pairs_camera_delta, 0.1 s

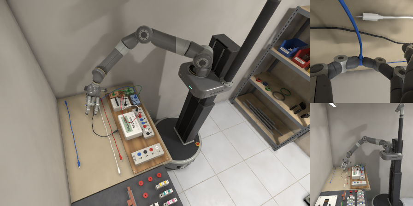R -498 9 1275, -45 79 41, 48 60 -64, 4, tips 0 -16 158, 30 96 176, 0 11 161, -30 96 176. Base. Camera 1952, 11 -64 -76

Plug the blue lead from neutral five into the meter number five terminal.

position x=+3 y=-23 z=-38 rotation rx=-1.8 ry=-0.9 rz=+3.6 grip=-4 thumb thumb_x=+0 thumb_y=+9 thumb_z=-5 index index_x=+0 index_y=-1 index_z=+0 middle middle_x=+0 middle_y=-14 middle_z=-8 ring ring_x=+0 ring_y=-2 ring_z=+0 | base forward=+0 left=+0 turn_left=+0.0
